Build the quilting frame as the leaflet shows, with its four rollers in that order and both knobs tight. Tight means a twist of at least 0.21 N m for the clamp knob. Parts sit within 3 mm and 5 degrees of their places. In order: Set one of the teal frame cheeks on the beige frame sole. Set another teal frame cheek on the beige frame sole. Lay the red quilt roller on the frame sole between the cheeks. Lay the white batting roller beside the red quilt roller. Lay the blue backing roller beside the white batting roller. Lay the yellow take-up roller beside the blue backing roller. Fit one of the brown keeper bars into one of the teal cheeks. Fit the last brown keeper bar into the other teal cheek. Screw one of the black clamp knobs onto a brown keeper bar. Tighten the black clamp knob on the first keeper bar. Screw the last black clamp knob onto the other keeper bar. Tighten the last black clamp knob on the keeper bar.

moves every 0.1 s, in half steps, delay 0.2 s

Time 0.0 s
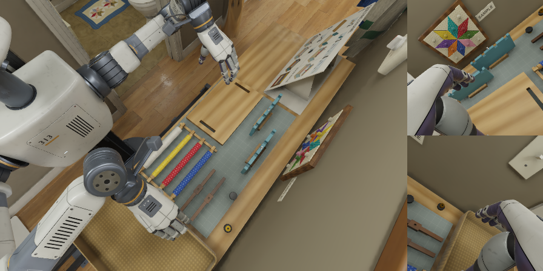C569 R477640255500600500576500435096t515488623i521606624m504606625r487607622l472604602e401613213 L508633360500600500424500565096t515512623i521394624m504394625r487393622l472396602e467641431

hold
R500498500 L500498500
R500492500e500492500 L500492500e500492500
R500482500e500482500 L500482500e500482500
R500472500e500470500 L500472500e498470500
R500464500e500464500 L500464500e498464500
R500456500e500456500 L500456500e500456500
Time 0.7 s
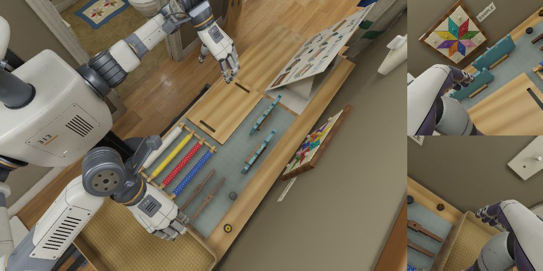C569 R477638255500600500576500435096t515488623i521606624m504606625r487607622l472604602e401612213 L508631360500600500424500565096t515512623i521394624m504394625r487393622l472396602e467640431

R500448500e500452500 L500448500e504452498
R500440500e500446502 L500440500e506446496
R500444500e500448502 L498444500e504448498
R500452500e500452500 L500452500e502452500
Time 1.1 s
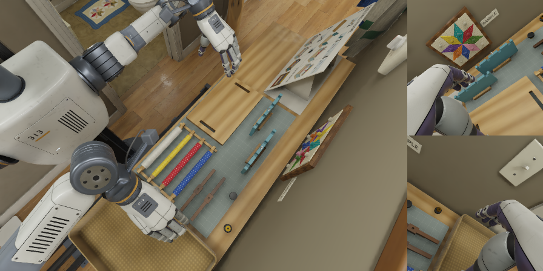C569 R477629255500600500576500435096t515488623i521606624m504606625r487607622l472604602e401603213 L508622360500600500424500565096t515512623i521394624m504394625r487393622l472396602e468631431

R500456500e500456500 L500458500e500456500
R500460500e500458500 L500460500e498458500
R500456500e500456500 L500456500e500456500
R500456500e500456500 L500454500e500456500
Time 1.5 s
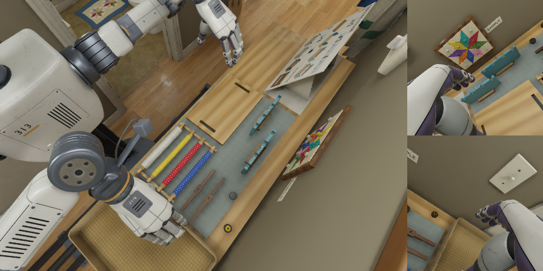C569 R477617255500600500576500435096t515488623i521606624m504606625r487607622l472604602e401591213 L508611360500600500424500565096t515512623i521394624m504394625r487393622l472396602e468619431

R500456500e500454500 L500456500e500454500
R500456500e500454500 L500456500e500454500
R500456500e500456500 L500458500e500456500
R500456500e500458500 L500456500e500456500
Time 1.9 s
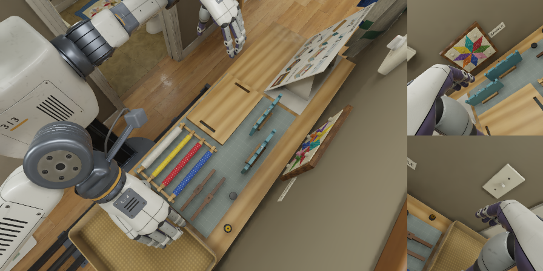C569 R477609255500600500576500435096t515488623i521606624m504606625r487607622l472604602e401582213 L508602360500600500424500565096t515512623i521394624m504394625r487393622l472396602e468610431

R500460500e500460500 L500460500e500458500
R500460500e500460500 L500460500e500460500
R500460500e500460500 L500460500e500460500
R500456500e500458500 L500456500e502458500
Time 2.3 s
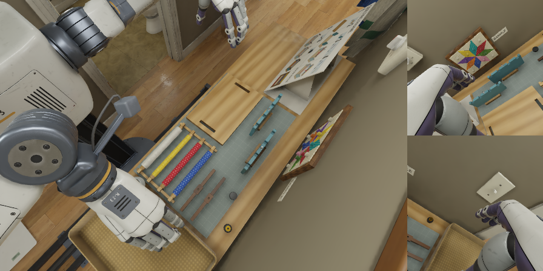C569 R477600255500600500576500435096t515488623i521606624m504606625r487607622l472604602e401573213 L508593360500600500424500565096t515512623i521394624m504394625r487393622l472396602e468601431

R500458500e500458500 L500458500e500458500
R500462500e500460500 L500462500e498460500
R500462500e500460500 L500462500e498460500
R500460500e500460500 L500460500e500460500
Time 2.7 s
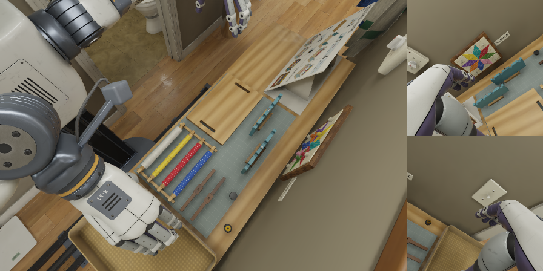C569 R477591255500600500576500435096t515488623i521606624m504606625r487607622l472604602e401565213 L508585360500600500424500565096t515512623i521394624m504394625r487393622l472396602e468593431

R500458500e500458500 L500458500e500460500
R500458500e500458500 L500458500e500458500
R500460500e500458500 L500458500e500458500
R500460500e500460500 L500460500e500460500
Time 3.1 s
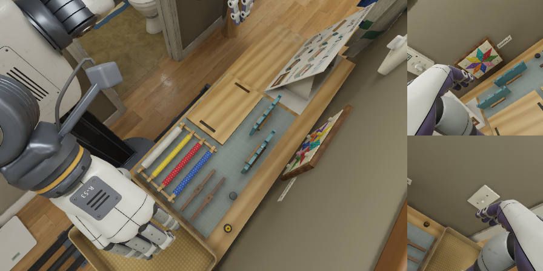C569 R477583255500600500576500435096t515488623i521606624m504606625r487607622l472604602e401556213 L508576360500600500424500565096t515512623i521394624m504394625r487393622l472396602e468584431

R500460500e500460500 L500460500e500460500
R500462500e500460500 L500462500e498460500
R500468500e500464498 L500468500e494464502
R500476500e500470498 L500476500e494470504
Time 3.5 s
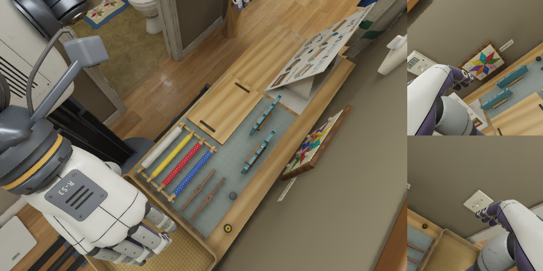C569 R477576255500600500576500435096t515488623i521606624m504606625r487607622l472604602e401550213 L508569360500600500424500565096t515512623i521394624m504394625r487393622l472396602e468578431

R500484500 L500486500e496482502
L500494500
hold
hold
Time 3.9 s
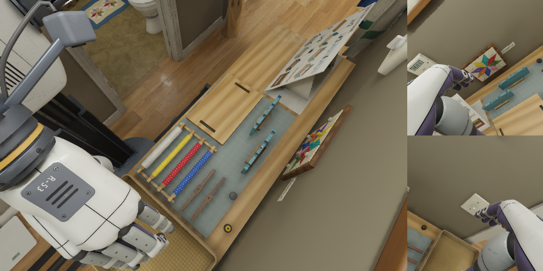C569 R477571255500600500576500435096t515488623i521606624m504606625r487607622l472604602e401544213 L507564360500600500424500565096t515512623i521394624m504394625r487393622l472396602e467572431

hold
hold
hold
B500503507
